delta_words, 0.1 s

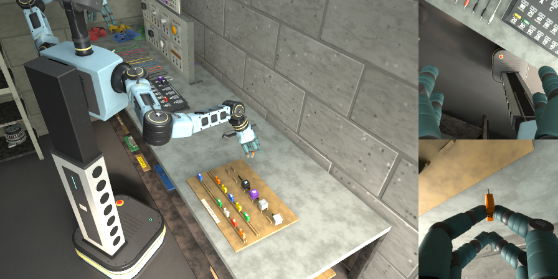R 193 862 1003, 45 89 -1, 5 -2 100, 1, tips 19 -6 130, 19 11 131, -19 5 130, -19 -4 130. L -531 566 1635, 0 100 0, 86 0 -51, 112, tips 19 66 131, 19 -66 131, -19 -66 131, -19 66 131. Base. Camera 1828, 1 63 78, 100 -1 0

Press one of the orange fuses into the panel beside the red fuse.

R left 14 away 61 tipaway 1 ccw 12 close 1t500529480i500456461m500461464r500539463 L right 0 tipaway 0 B500500500
